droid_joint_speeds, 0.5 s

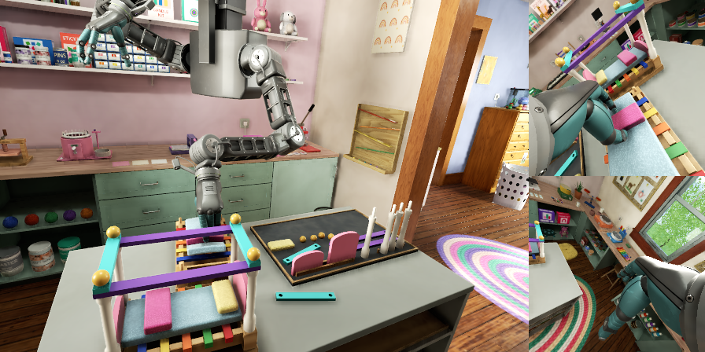R joints 112 15 -91 92 -105 86 -102, 544 49 517, 0 0 -100, 100 0 0, 96, tips 15 -12 123, 21 106 124, 4 106 125, -13 107 122. L joints 12 34 -13 92 2 -79 64, 550 440 110, 0 0 -100, -63 -78 0, 22, tips 15 -21 124, 15 -71 125, 6 -45 63, -10 -43 55. Torso joints 605. Base. Camera 1006 909 507, -79 -51 -34, -56 82 6

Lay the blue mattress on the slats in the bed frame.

[0.00, 0.00, 0.00, 0.00, 0.00, 0.00, 0.00, 0.00, 0.000, 0.000, 0.000, 0.000, 0.000, 0.000, 0.000, 0.000, 0.000, 0.000, 0.000, 0.000, 0.03, -0.01, -0.01, -0.10, -0.01, 0.07, -0.01, 0.93, 0.000, 0.000, 0.000, 0.000, 0.000, 0.000, 0.000, 0.000, 0.000, 0.000, 0.000, 0.000, 0.000, 0.000, 0.000, 0.000]
